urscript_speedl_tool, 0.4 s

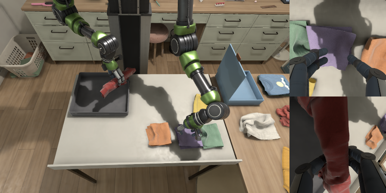R -123 731 584, 34 89 -29, 70 -45 -56, 15, tips 0 -20 146, 12 13 147, -12 11 148. L 246 804 316, 0 100 -2, -100 0 -3, 43, tips 0 31 146, 12 -30 147, -12 -30 147. Base. Camera 868, 3 83 55, 100 -3 0

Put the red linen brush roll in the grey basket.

speedl(in_tool([-0.051, -0.060, -0.024, 0.18, 0.21, -0.43]), a=5) # right
rq_move(255) # right
set_thumb([0.000, 0.000, 0.000]) # right
set_index([0.000, 0.000, 0.000]) # right
set_middle([0.000, 0.000, 0.000]) # right
speedl(in_tool([0.000, 0.000, 0.000, 0.00, 0.00, 0.00]), a=5) # left
rq_move(167) # left
set_thumb([0.000, 0.000, 0.000]) # left
set_index([0.000, 0.000, 0.000]) # left
set_middle([0.000, 0.000, 0.000]) # left
set_base([0.000, 0.000, 0.000])
